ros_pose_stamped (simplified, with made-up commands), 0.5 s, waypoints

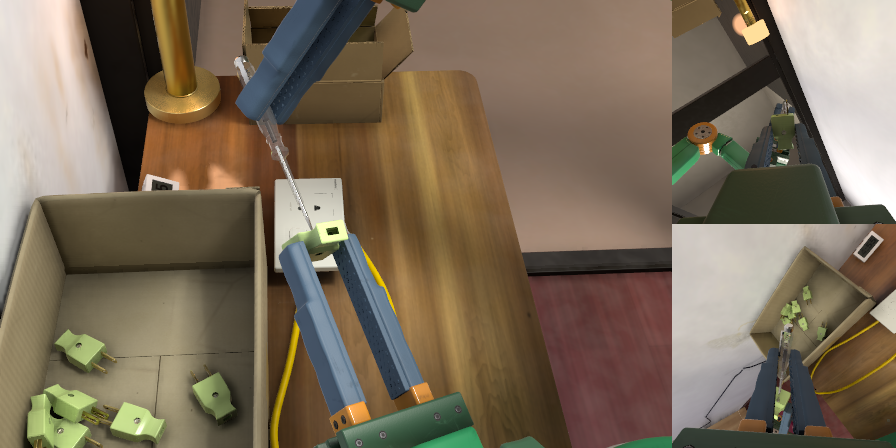R 440 -142 304, 57 24 -78, -63 -48 -61, 12. L 409 -46 261, 31 -89 32, 86 41 31, 25. Camera 423 257 642, -4 -66 -75, -100 5 1
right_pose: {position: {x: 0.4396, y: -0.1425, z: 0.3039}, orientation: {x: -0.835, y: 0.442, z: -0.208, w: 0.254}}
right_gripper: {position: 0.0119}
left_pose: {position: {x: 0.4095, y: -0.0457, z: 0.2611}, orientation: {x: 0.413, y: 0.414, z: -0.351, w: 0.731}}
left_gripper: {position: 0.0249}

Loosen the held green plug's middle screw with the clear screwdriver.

right_pose: {position: {x: 0.4433, y: -0.1487, z: 0.3059}, orientation: {x: -0.833, y: 0.446, z: -0.210, w: 0.251}}
right_gripper: {position: 0.0003}
left_pose: {position: {x: 0.4098, y: -0.0462, z: 0.2620}, orientation: {x: 0.343, y: 0.472, z: -0.463, w: 0.667}}
left_gripper: {position: 0.0000}
